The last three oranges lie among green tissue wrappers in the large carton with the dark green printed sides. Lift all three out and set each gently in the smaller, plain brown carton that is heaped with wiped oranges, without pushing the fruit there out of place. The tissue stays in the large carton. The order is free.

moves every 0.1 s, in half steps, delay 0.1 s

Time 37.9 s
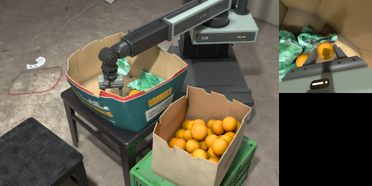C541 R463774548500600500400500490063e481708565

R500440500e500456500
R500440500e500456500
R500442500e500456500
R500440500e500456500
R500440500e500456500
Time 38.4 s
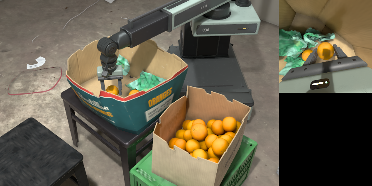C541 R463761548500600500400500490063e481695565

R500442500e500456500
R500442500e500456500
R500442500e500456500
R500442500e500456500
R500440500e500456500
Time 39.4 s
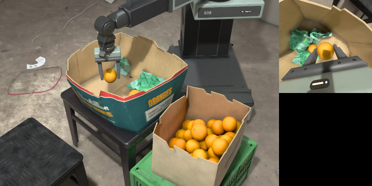C541 R463736548500600500400500490063e481670565

R500442500e500456500
R500442500e500456500
R500446500e500456500
R500454500e500456500
R500466500e500468500
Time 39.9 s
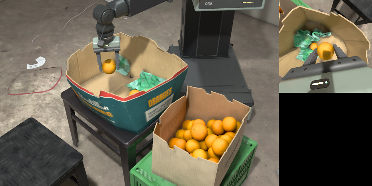C541 R463724548500600500400500490063e481658565

R500484500e500486500
hold
hold
R510500490496502503500
R523498479492506507500
R536496468489510512500
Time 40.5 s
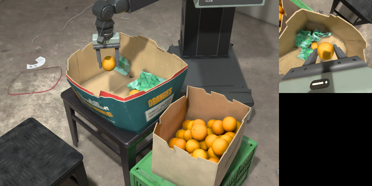C541 R463720547499600499400499491063e482653565

R547494457482514515500
R556492449478518515500
R566488443473520515500
R573484442473520512500
R578480443472518509500
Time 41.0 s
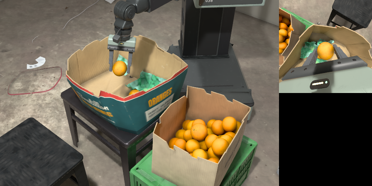C541 R477719535485597484401486507063e504653565

R580480442472518505500
R586480445472520501500
R589480447474520497500
R592482450476520494500
R594488454482518488500
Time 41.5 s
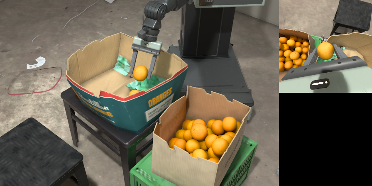C541 R499714520475590464405486529063e530653565

R597494458485518485500
R599498461487518482500
R601498467490518481500
R601498471490518481500
R603500475491518479500
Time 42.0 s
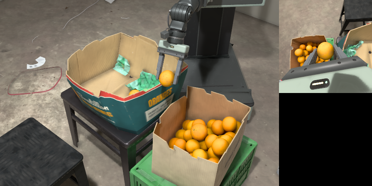C541 R526712508479588456412503547063e550653561

R606500479493518480500
R606500481493518480500
R606500486494518478500
R603500491496518479500
R595500493497518480500
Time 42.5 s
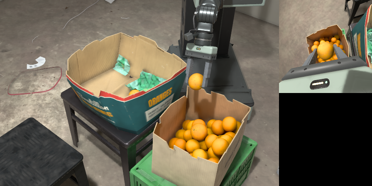C541 R555712502487587453424522562063e569653559

R584500497496516482500
R567500499497512485500
R548500499499508490500
R525500500498504495500
R508498502499500497500
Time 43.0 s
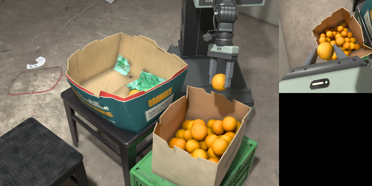C541 R575712501493587452437533570063e583653559

hold
R498500499
hold
hold
R499502502
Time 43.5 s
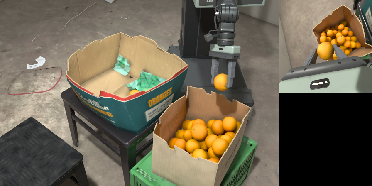C541 R576712501494587452438534570063e583653559

R500508500e502510501
R500518500e502520501
R500530500e502530501
R500540500e500538500
R500548500e500542496
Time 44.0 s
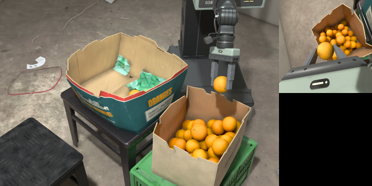C541 R576716501494587452438534570063e583657559

R500556500e500544491
R500554500e499544493
R500554500e500544496
R501550503e500544500
R500552500e501544498
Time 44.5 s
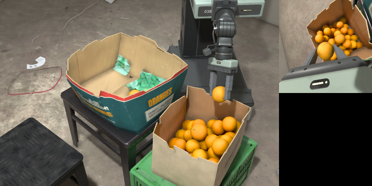C541 R576729501494588453438533571063e583670558

R500552500e499544497
R500552500e501544498
R499550502e500544500
R500550500e500544500
R500552500e499544497
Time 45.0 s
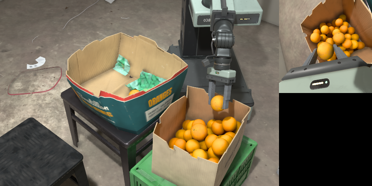C541 R576741502494588453438533571063e583682558

R500552500e501544498
R500552500e501544498
R500550500e500544500
R500552500e500544500
R500552500e501544498
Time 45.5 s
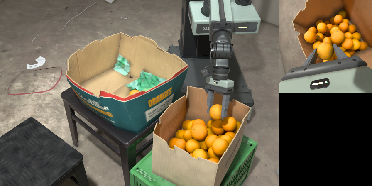C541 R576754501494588453438533571063e583695558

R500552500e501544498
R499546502e501544503
R499538502e501544510
R500526500e502530505
R502512501e502514501
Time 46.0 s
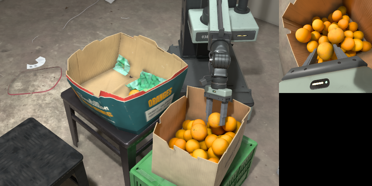C541 R576766502494588452438534570063e583707559

hold
R500498500
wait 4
R500500500
R500502500
hold
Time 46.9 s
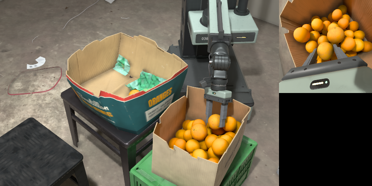C541 R576767501494587452438534570063e583709559

R500502500
R500504500
R500506500
R500506500
R499506502
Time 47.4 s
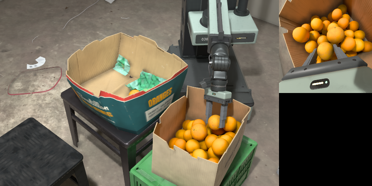C541 R576768501494587452438534570063e583710559

R499508502
R500508500
R500508500
R500508500
R500510500
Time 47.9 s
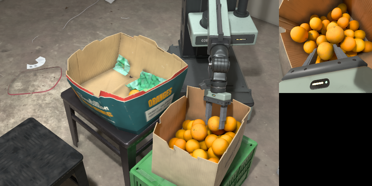C541 R576770501494587452438534570063e583712559

R500510500
R502510501
R502510501
R500510500
R500510500
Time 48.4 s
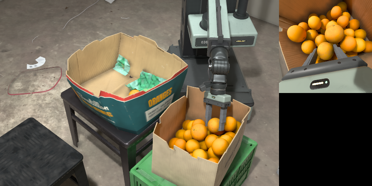C541 R576773502494587452438534570063e584715559

R500510500
R500510500
R500498500
hold
hold
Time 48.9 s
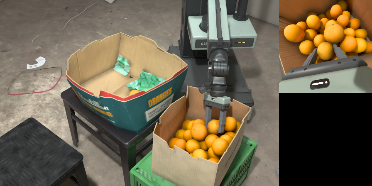C541 R576775501494587452438534570063e583717559

hold
hold
R500500500500500500525
hold
hold
hold
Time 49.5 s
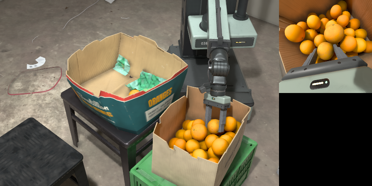C541 R576775501494587452438534570063e584716559

hold
hold
hold
hold
hold
